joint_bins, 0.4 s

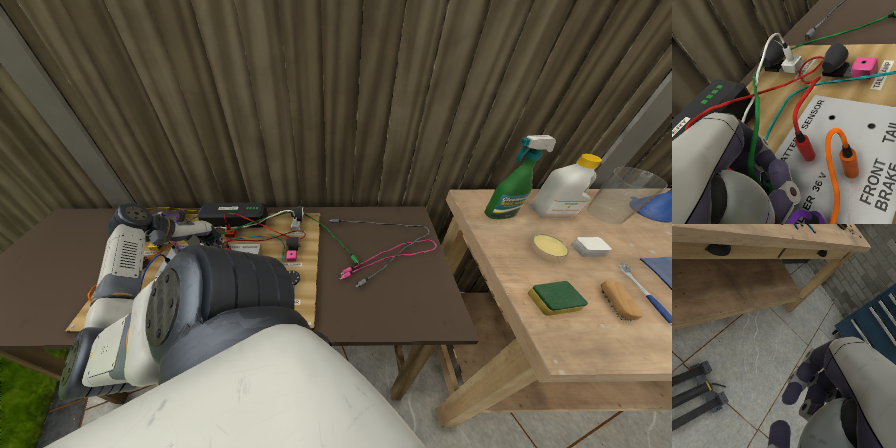R joints -46 70 68 124 79 -79 16, 392 -470 1093, 0 0 -100, 100 0 0, 6, tips 18 32 106, 18 62 108, 7 44 74, -10 40 66, -22 39 59. L joints -43 25 86 77 89 -85 -54, 49 680 857, 18 -22 -96, -94 -34 -10, 0, tips 26 -57 96, 20 -48 108, 6 -46 61, -10 -44 54, -22 -42 50. Torso joints 731. Base. Head 58 43. Camera 93 71 1447, 38 62 -69, 85 -52 0

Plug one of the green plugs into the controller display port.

128 128 128 128 128 128 128 18 128 128 128 128 128 128 128 128 128 128 128 128 128 128 128 128 128 128 128 128 128 128 0 127 131 130 127 124 131 128 129 130 128 129 130 128 129 129 128 128 128 128 128 128
